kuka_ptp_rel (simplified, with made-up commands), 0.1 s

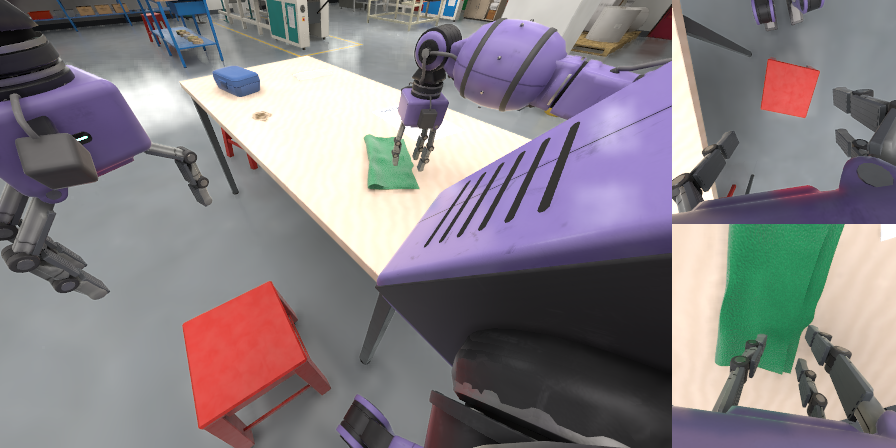R joints -24 77 64 97 -91 93 45, 354 -644 804, 1 -1 -100, -81 -59 -1, 52. L joints 138 45 -70 108 -72 96 -85, 480 -87 944, 0 0 -100, 0 100 0, 128. Torso joints 244. Camera 197 -65 1166, 38 -55 -75, -82 -57 0

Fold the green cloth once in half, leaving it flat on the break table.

R: PTP_REL {A1 -0.45, A2 -1.26, A3 0.33, A4 2.39, A5 -0.24, A6 0.04, A7 1.15}
